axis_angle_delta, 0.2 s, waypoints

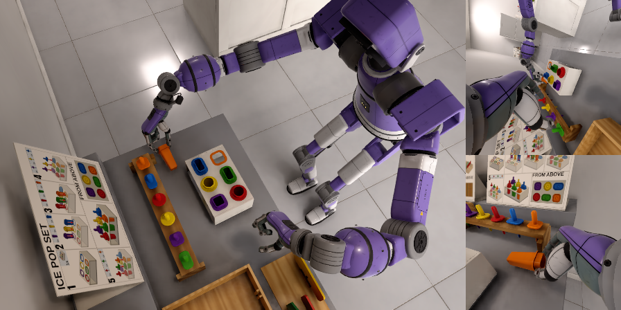R 697 -217 44, -3 57 -82, 100 7 1, 16, tips 15 24 124, 16 67 125, 7 44 69, -10 40 60. L 581 248 242, 60 -15 -79, 24 97 0, 32, tips 15 -14 124, 15 -80 126, 7 -43 74, -10 -40 66. Base. Camera 788 426 1234, -23 -38 -90, -89 45 3

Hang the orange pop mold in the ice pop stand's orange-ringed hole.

right position: -0.6 0.5 4.0; rotation: -0.56 -0.55 0.62 10.3; gripper: 0.2; thumb: 0.2 2.0 -0.5; index: 0.2 -1.9 -0.6; middle: 0.0 0.0 -0.2; ring: 0.0 0.0 -0.2
left position: 0.0 0.0 0.0; gripper: 3.2; thumb: 0.0 0.0 0.0; index: 0.0 0.0 0.0; middle: 0.0 0.0 -0.1; ring: 0.0 0.0 0.0
